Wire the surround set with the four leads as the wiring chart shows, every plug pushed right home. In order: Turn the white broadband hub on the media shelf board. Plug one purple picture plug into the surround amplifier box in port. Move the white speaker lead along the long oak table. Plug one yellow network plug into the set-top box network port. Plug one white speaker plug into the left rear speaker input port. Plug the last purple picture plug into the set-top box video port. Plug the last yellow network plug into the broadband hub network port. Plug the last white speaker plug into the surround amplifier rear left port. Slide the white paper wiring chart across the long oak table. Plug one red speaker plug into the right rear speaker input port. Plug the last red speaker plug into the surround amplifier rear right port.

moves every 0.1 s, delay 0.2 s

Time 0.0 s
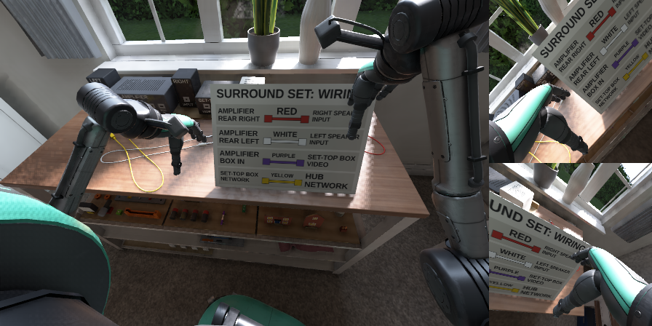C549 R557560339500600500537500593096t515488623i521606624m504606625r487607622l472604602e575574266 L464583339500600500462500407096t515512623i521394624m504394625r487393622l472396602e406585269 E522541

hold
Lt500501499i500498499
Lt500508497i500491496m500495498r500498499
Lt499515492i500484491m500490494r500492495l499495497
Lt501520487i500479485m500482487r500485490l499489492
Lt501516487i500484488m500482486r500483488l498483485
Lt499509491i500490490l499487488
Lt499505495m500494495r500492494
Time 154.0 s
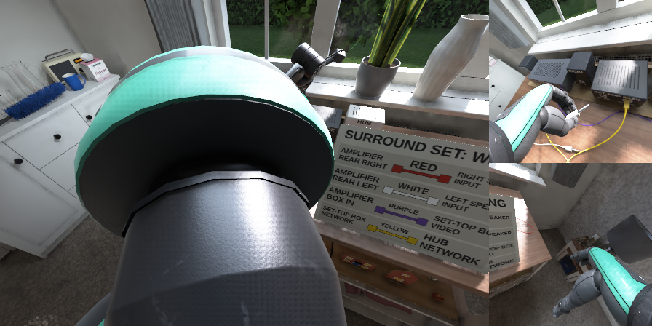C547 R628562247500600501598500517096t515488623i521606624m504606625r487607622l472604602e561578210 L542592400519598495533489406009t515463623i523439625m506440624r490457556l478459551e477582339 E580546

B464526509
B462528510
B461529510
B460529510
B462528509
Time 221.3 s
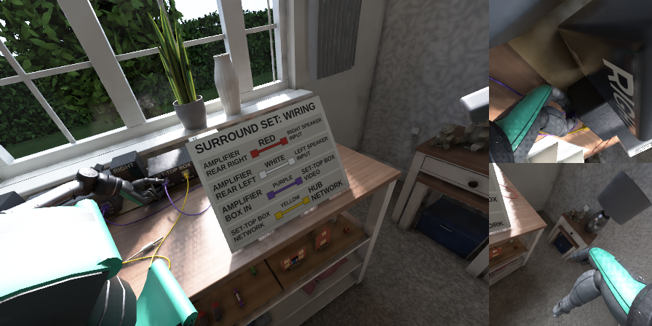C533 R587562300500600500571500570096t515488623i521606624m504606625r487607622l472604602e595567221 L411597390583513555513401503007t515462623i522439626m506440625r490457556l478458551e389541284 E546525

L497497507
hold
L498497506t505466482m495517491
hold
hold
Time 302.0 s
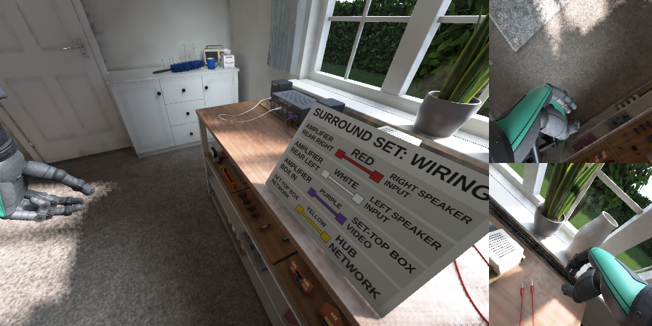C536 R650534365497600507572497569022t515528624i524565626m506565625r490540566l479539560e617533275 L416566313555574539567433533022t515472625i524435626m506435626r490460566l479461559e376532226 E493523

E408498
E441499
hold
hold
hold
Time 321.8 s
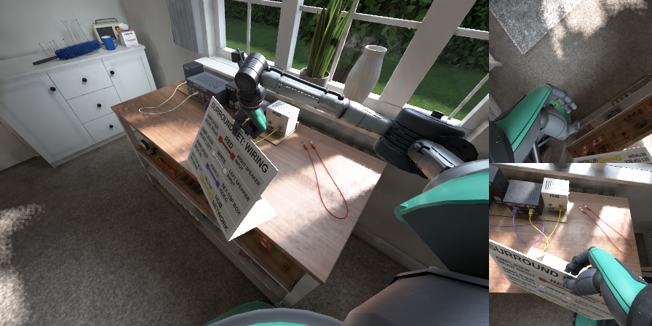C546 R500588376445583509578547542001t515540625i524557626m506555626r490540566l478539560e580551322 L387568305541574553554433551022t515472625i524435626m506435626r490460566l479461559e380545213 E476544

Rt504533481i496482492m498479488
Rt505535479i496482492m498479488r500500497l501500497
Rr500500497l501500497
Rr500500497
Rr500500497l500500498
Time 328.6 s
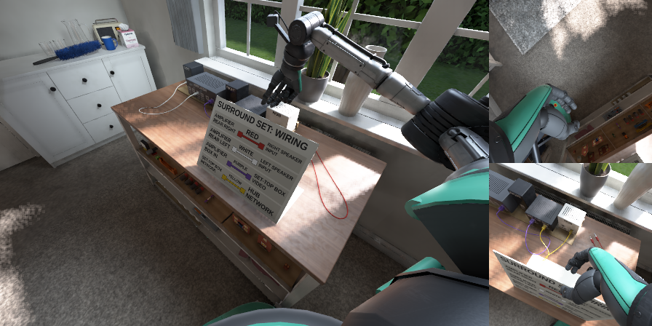C546 R524573396446583487556547568033t515523625i524571626m506571625r490540566l479539560e588542321 L387568305541574553554433551022t515472625i524435626m506435626r490460566l479461559e380545213 E476544

R507497502501502498500
R517493504501504496500i500499500m500499500
R530488507500508494500
R541485509500511491500t500501500i500499500m500498500
R547483511501513489500i500499500
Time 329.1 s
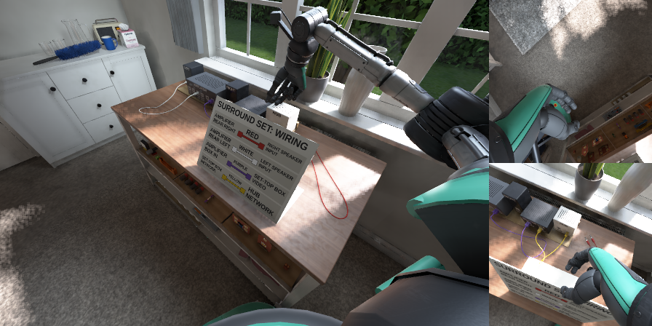C546 R529571397449585490561544566032t515523625i524570626m506571625r490540566l479539560e589541320 L387568305541574553554433551022t515472625i524435626m506435626r490460566l479461559e380545213 E476544

R548482512501513489500t500502500i500498500m500498500e504485500
R549482512500514488500
R549482512500514488500
R548483511501513488500t500501500i500499500m500499500
R548483512501513488500t500501500
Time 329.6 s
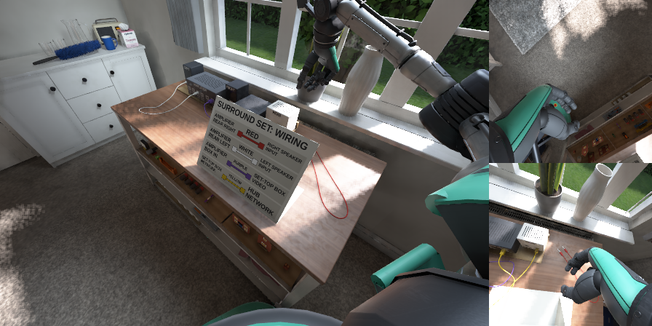C546 R557561405467594502584528546028t515525625i524568626m506568625r490540566l479539560e591534320 L387568305541574553554433551022t515472625i524435626m506435626r490460566l479461559e380545213 E476543

R548482512501514488500t501506498i500497499m500498499r500500499l500500499
R548482512501514488500t500503500i500498500m500498500r499500500l500499500
R547483512501513488500t500504499i500498499m500498499
R543485511501512489500t500499500i500499500m500499500
R533488509501510491500t500499500
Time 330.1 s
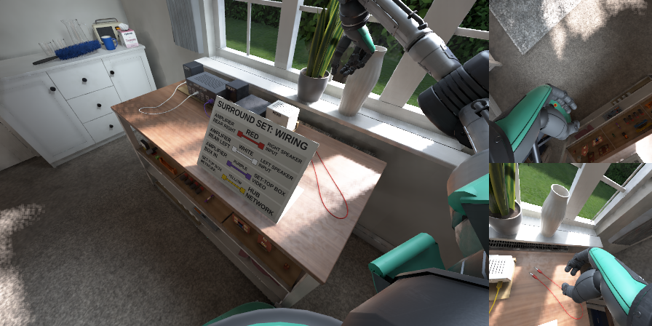C546 R581553411486599508596511527022t515529624i524566625m506566625r490540566l479539560e588530322 L387568305541574553554433551022t515472625i524435626m506435626r490460566l479461559e380545213 E476543

R522492506500507493500i500500501m500500501r501500500
R511496503
hold
hold
Rl500501500
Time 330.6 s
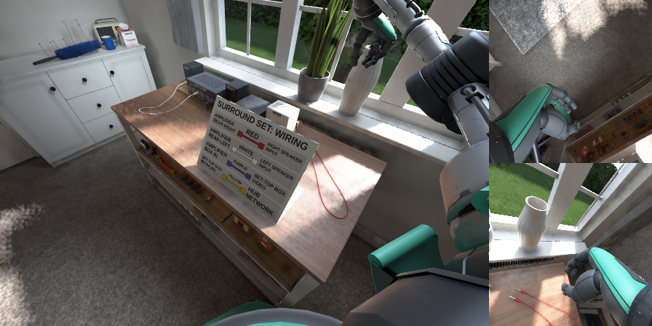C546 R594548414499600509599500514022t515528624i524565626m506566626r490540566l479538560e581525325 L387568305541574553554433551022t515472625i524435626m506435626r490460566l479461559e380545213 E476544

hold
hold
R499500501
hold
R500500501
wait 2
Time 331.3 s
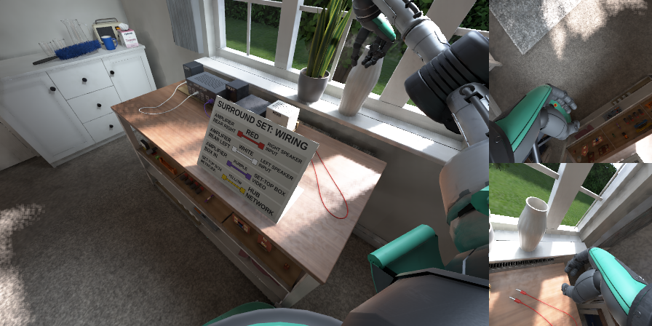C546 R594548414499600509599500514022t515528624i524565626m506566626r490540566l479539560e581525325 L387568305541574553554433551022t515472625i524435626m506435626r490460566l479461559e380545213 E476544

hold
R499501500 L500502500
R499507500e501511501 L500507500e499505500
R499516500e500524503 L500515500e498513500
R500524501e500534504 L500522500e498522501
R500527502e500537505 L500526501e498524501
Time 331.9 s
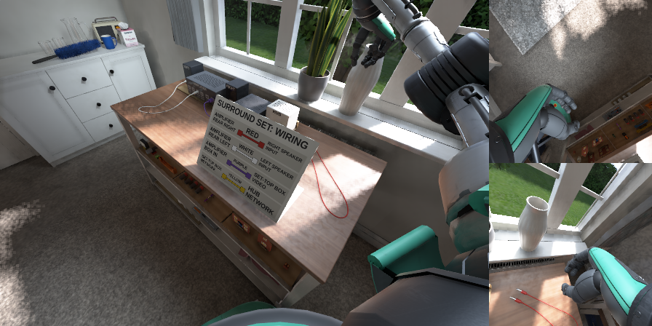C546 R594549414499600510599500514022t515528624i524565626m506566626r490540566l479539560e581524325 L388568305541574553554433551022t515472625i524435626m506435626r490460566l479461559e380543213 E476543

R500529501e500539504 L500529501499500500500e498524500
R500525500e500534504 L500525500e498521501
R500519499e500527504 L500519499e498519500
R500517499499500500500e501524504 L500516499e498518500
R500519500e500527504 L500518500e497519500
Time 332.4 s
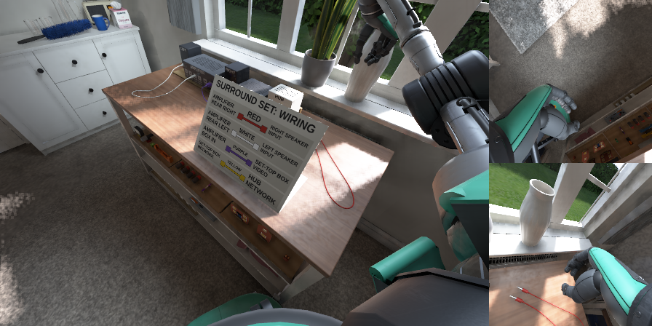C548 R596550411499600510599500514022t515528624i524565626m506566626r490540566l479539560e583531323 L389570301541574553554434551022t515472625i524435626m506435626r490460566l479461559e381543209 E476544

R500522500e500532505 L500522500e497522500
R500522500e500534504 L500522501e497522500
R500520500e500533505 L500520500e497521500
R500518499e499532505 L500517499e497521500
R501514499e497531506 L500514499501500500500e497521501
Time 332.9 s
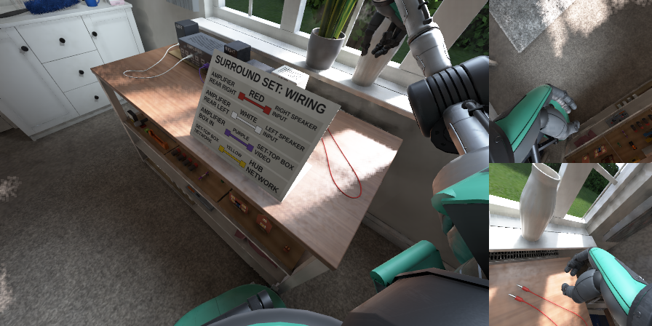C551 R599548405499600509599500514022t515528624i524565626m506566626r490540566l479539560e586536320 L392567297541574552554434551022t515472625i524435626m506435626r490460566l479461559e381541204 E476544

R501507499501500500500e495524506 L500508499e498515501
R500501499e495512503 L500501499
hold
L501500499
hold
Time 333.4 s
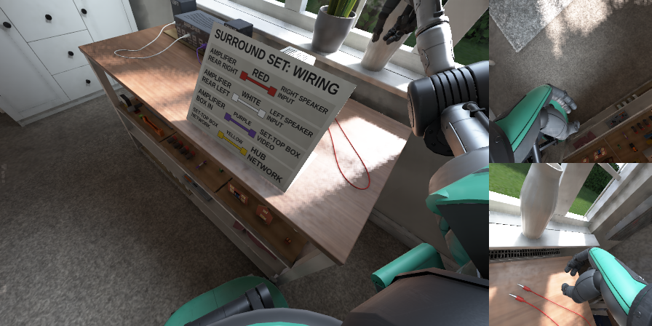C553 R601544401499599510599500514022t515528624i524565626m506566626r490540566l479539560e585538319 L393563293541574553555433551022t515472625i524435626m506435626r490460566l479461559e381539201 E476544

hold
R499501501
R498499501
R496497502501499499500
R493496504501497499500e502495500
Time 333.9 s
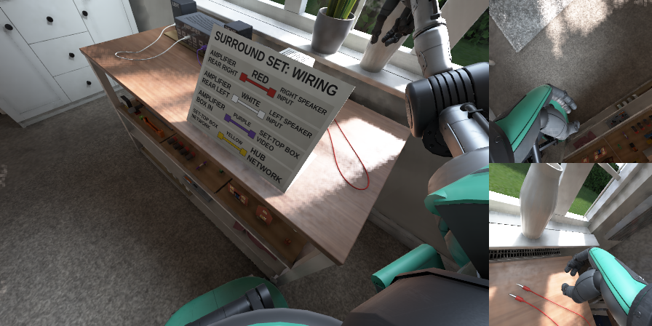C553 R600544402499599510599500514022t515528624i524565626m506566626r490540566l479539560e585538319 L393564294542574553554433551022t515472625i524435626m506435626r490460566l479461559e381540202 E476544

R490495506501497498500e503491500
R489494508502497498500e503488500
R487493509502496499500e501487500
R488494507502496499500e503487499
R489497507502496498500e505486498
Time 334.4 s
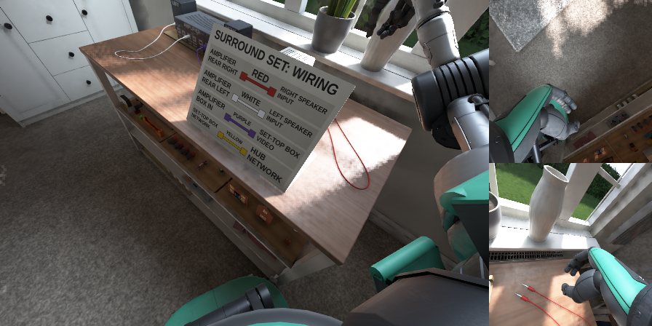C553 R595541405501599512598496519022t515528624i524565626m506566626r490540566l479539560e586533320 L393563294542574553554433551022t515472625i524435626m506435626r490460566l479461559e381540202 E476544

R491499506501497499500e505484498
R495501505500498500500e505484497
R498504503e506485496
R502506501500501500500e507486495
R507508499499502501500e507486495
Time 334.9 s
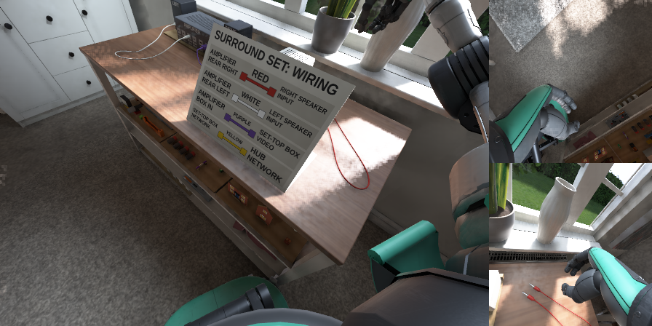C553 R591541408503599514597494524022t515528624i524565626m506566626r490540566l479539560e587526319 L393563294542574553554433551022t515472625i524435626m506435626r490460566l479461559e381540202 E476544

R510510497499503502500e508488495
R512510497499504502500e508490493
R512510496499504502500e506492496
R512509496499504502500e505493497
R511507496499504502500e504494496
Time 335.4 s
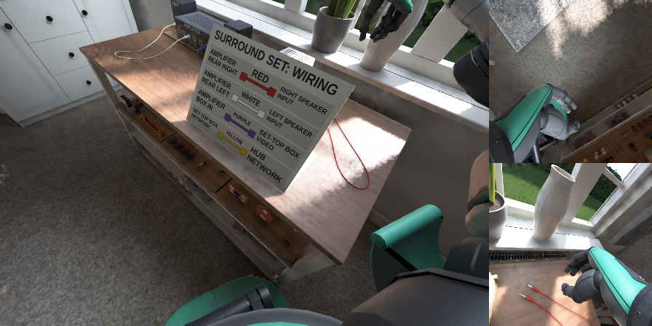C553 R596547407501599512598497518022t515528624i524565626m506566626r490540566l479539560e592519316 L393563294542574553554433551022t515472625i524435626m506435626r490460566l479461559e381540202 E476544

R508506496499503502500e504496496
R505503497e504496496
hold
R501500500
hold
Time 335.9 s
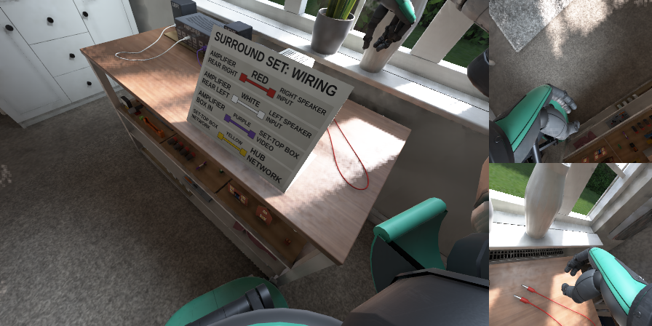C553 R599550406499599511599500514022t515528624i524565626m506566626r490540566l479539560e593517315 L393564294542574553554433551022t515472625i524435626m506435626r490460566l479461559e381540202 E476543

hold
hold
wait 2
R499505500e499511502 L500505500e499505501
R499513501499500500500e500525505 L500512500e499512501
R500523501e501536507 L500520501e498519502
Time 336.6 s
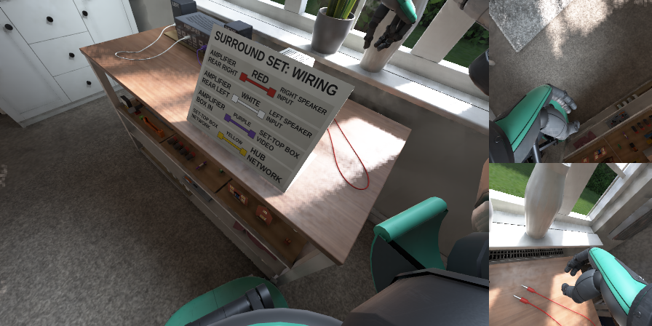C553 R599550405499599511599500514022t515528624i524565626m506566626r490540566l479539560e594518315 L393564294542574553554433551022t515472625i524435626m506435626r490460566l479461559e381540202 E476543

R500527502e502540506 L500525502499500500500e497521501
R499529501e502541506 L500528501e497520499
R500523500e502535505 L499523500e497518499
R500520499500500500500e502531505 L500519499e497517499
R500520499e501531505 L500519499e497518500
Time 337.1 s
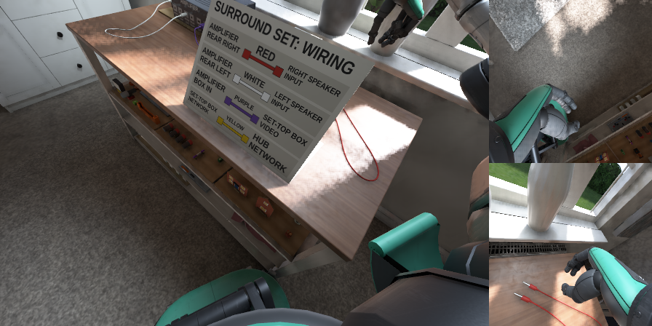C556 R602551400499600510599500513022t515528624i524565626m506566626r490540566l479539560e597525312 L395564289542574552555434551022t515472625i524435626m506435626r490460566l479461559e382537197 E476544

R500519500499500500500e501530505 L500518500500500499500e497517500
R500520500e501531506 L500519501e497517500
R500521500e501535506 L500521500e497517499
R500521500e501537506 L500521500e498516498
R500520499e500537506 L500520499e498515498
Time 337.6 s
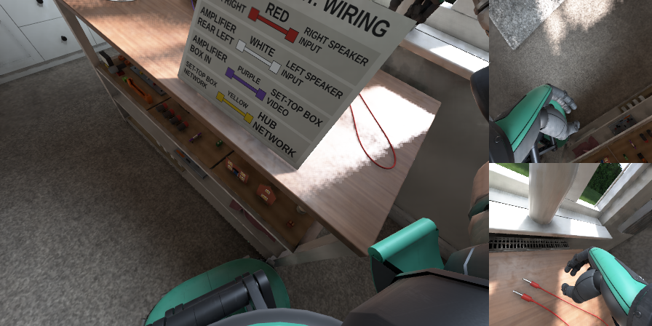C559 R606547393499600509599500512022t515528624i524565626m506566626r490540566l479539560e601527307 L398560284543574552554433551022t515472625i524435626m506435626r490460566l479461559e383532191 E476543

R501517499e502531505 L500516499e499511497
R501511498501500500500e504523504 L501511499501500501500e499508497
R501503498e504513502 L501504499e500504495
R501498498e502503500 L501499499
R500497499501500501500
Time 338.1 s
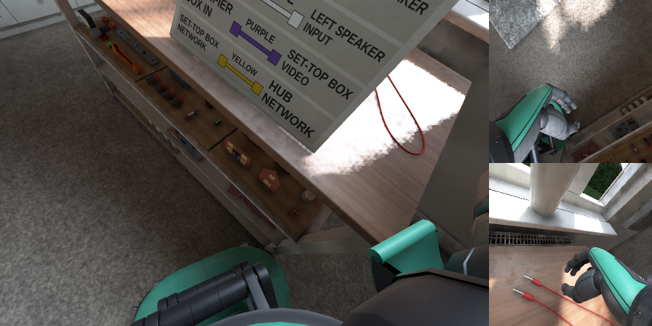C563 R611538384499600510599500511022t515528624i524565626m506566626r490540566l479539560e606526301 L402552278543574552556433550022t515472625i524435626m506434626r490460566l479461559e384521184 E476544

R500501499
hold
hold
R499504502
R499508503
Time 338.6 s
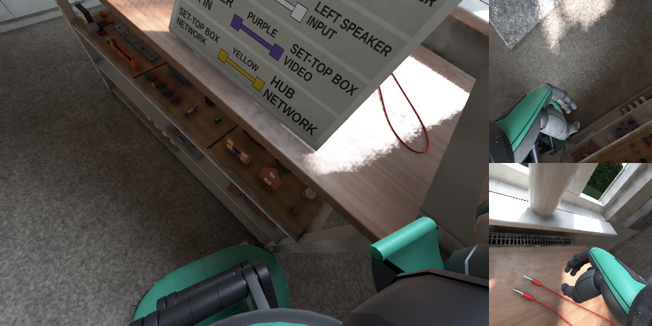C563 R611538384498599511599500511022t515528624i524565626m506566626r490540566l479539560e606525301 L402551278543574552556433550022t515472625i524435626m506435626r490460566l479461559e384521185 E476543

R498516504
R497522506
R497526508500499499500
R496528509
R497527508
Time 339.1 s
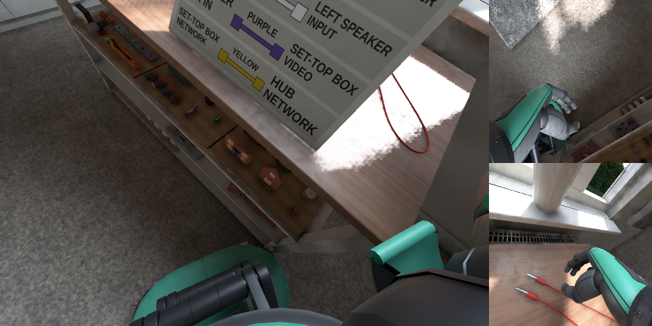C563 R610547387499599510599500512022t515528624i524565626m506566626r490540566l479539560e606528301 L402552278543574552556433550022t515472625i524435626m506435626r490460566l479461559e384522185 E476544

R497524507500499500500
R498517505
R499511503
R499505501
hold
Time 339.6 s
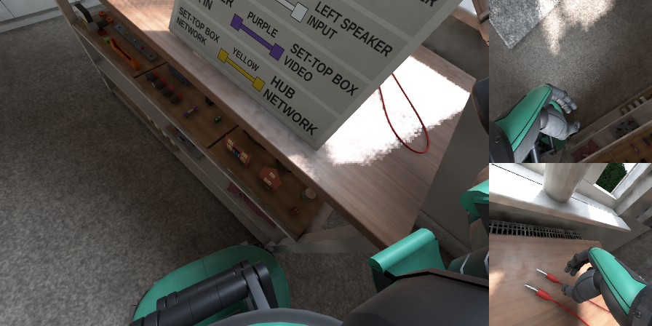C563 R608557390499599510599500513022t515528624i524565626m506566626r490540566l479539560e605531302 L402552278543574552556433550022t515472625i524435626m506435626r490460566l479461559e384521185 E476544

R500500500
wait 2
R500503503500501499500
R500507507500502498500
R500512512500503498500
R499514514500503497500
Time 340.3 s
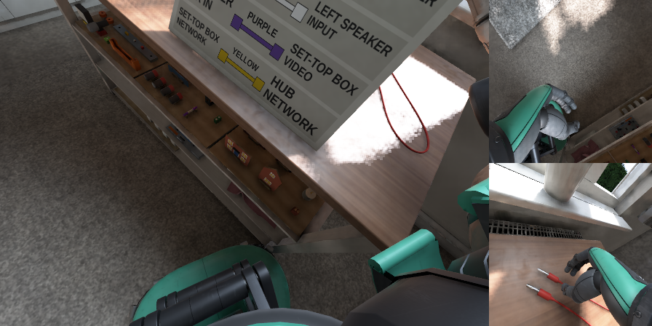C563 R608559391500599510599499512022t515528624i524565626m506566626r490540566l479539560e603532303 L402552278543574552556433550022t515472625i524435626m506435626r490460566l479461559e384522185 E476543

R499514511
R500512506
R501511502501501499500
R501510500
R500509500500500500500
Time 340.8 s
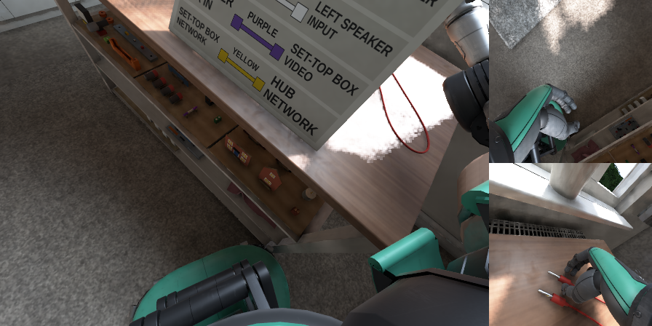C563 R608565396503599510600496509022t515528624i524565626m506566626r490540566l479539560e598534307 L402552278543574552556433550022t515472625i524435626m506435626r490460566l479461559e384521185 E476544

R500507499
R500508500 L500500500
hold
Rt499499501m500499500
hold
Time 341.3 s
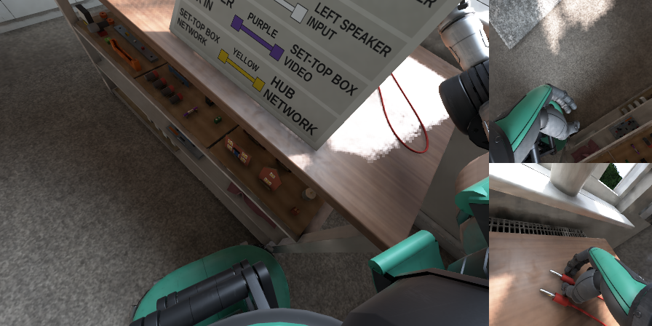C563 R608567397504599511600495508021t516529624i524565626m506566625r490540566l479539560e598535307 L402552278543574552555433550022t515472625i524435626m506435626r490460566l479461559e384521185 E476543

Rt499500501i500498500m500497500
R499506500t500501500i500497499m500499500
R498504500t500506499i499495499m500497499r500501498l500500498
Rt500506499i499495499m500497499r500500497l501500497
Rt500505499
R501503500t501505499m500498500r500500497l501500497
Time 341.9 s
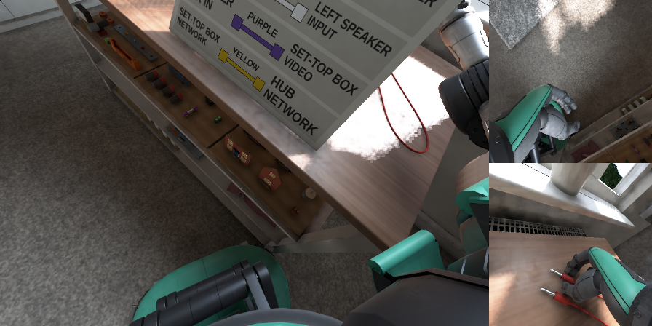C563 R608567397503599511600496508016t516532624i523562625m506564625r490540565l479539559e598535307 L402552278543574552555433550022t515472625i524435626m506435626r490460566l479461559e384521185 E476543

Ri500498500m500498500r500500497
Ri500497499l500500498
Rt500505499m500498499r499500497l500500498
R501502500i500497499m500498499l500500498
R501496500r500501498l500501498e501495500
